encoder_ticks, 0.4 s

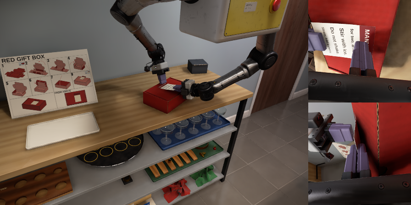R joints 7 30 -80 96 -78 -55 19, 324 -59 93, 92 33 -21, -20 -7 -98, 0. L joints 74 -3 -135 66 -58 51 152, 413 -28 103, -39 -5 -92, 91 12 -40, 0. Torso joints 620. Base. Camera -481 600 622, 72 -46 -52, -53 -85 2
2130,2389,1138,3135,1163,1427,2263,0,2893,2013,515,2801,1388,2633,3775,0,620,0,0,2048

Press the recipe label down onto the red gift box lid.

2130,2389,1138,3136,1163,1427,2262,0,2859,2015,540,2769,1353,2646,3773,1,620,0,0,2048
